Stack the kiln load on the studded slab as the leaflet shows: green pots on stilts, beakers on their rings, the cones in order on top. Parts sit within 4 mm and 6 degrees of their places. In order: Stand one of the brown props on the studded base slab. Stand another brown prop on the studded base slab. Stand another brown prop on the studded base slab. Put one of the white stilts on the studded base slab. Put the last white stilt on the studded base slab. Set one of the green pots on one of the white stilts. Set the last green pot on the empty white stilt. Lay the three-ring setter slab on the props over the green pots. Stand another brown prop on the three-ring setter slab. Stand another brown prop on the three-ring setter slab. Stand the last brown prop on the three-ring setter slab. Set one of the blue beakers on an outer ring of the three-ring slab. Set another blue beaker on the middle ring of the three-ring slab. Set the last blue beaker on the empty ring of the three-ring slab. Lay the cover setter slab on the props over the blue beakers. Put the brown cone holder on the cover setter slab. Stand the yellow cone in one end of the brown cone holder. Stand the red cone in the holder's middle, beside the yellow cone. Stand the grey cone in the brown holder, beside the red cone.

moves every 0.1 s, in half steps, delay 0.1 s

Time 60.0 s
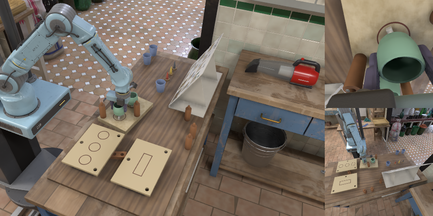C543 R465741502501600500403501526052e413629502

R500522502
R498516501
hold
R500502500
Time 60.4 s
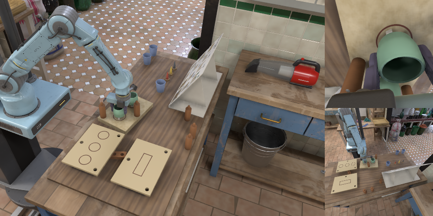C543 R465745502501600500403501526052e415631503

hold
hold
R500502500500500500513
hold
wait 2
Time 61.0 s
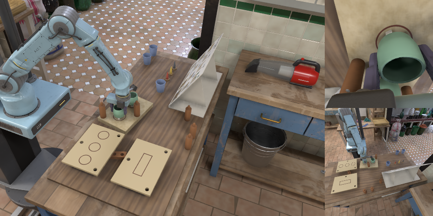C543 R465746502501600500403501526064e415631503

hold
hold
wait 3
R504486499
R507470497
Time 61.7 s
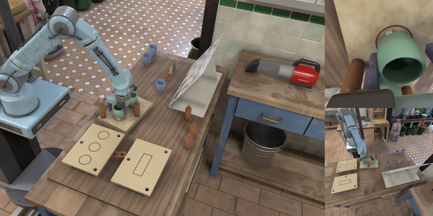C543 R465744502500600500403501526066e414631503

R504450499500502502500
R501440496501506504500
R494454474506514512500
R487476448508524520500
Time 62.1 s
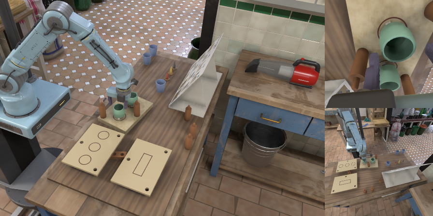C543 R465733500496600501405496531066e410626501

R486494435509528523500
R484500435511528523500e514520448
R483502432511526523500e513522444
R482504434513526522466
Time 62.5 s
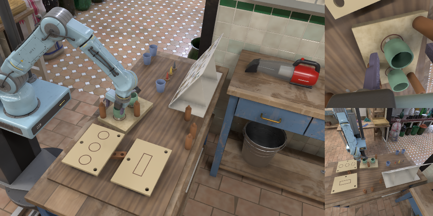C543 R462733485480597511416477548066e412630491

R484504437514528520500
R484504435514528520500
R482504434516526520500
R480504436516526518500
